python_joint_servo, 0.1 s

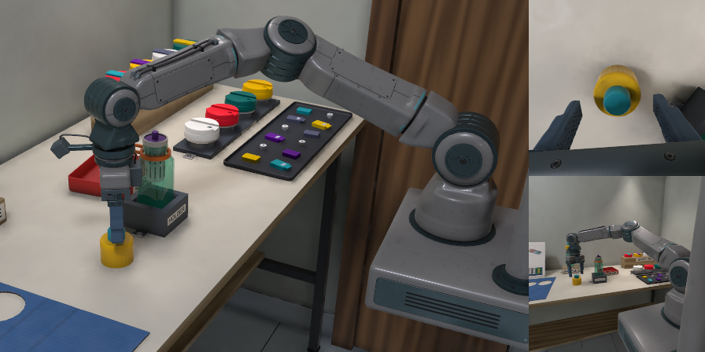R joints -3 65 67 68 -57 80 -149, 592 348 74, -1 0 -100, 53 -85 -1, 76. Torso joints 442. Base. Camera -27 1347 746, 30 -85 -44, -93 -36 6
arm.servo_j([-0.048, 1.136, 1.166, 1.195, -1.000, 1.393, -2.605])
arm.gripper.move(0.076)
torso.move(0.442)
base.move(0.000, 0.000, 0.000)

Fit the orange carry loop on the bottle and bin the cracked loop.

arm.servo_j([-0.050, 1.173, 1.134, 1.220, -1.022, 1.335, -2.591])
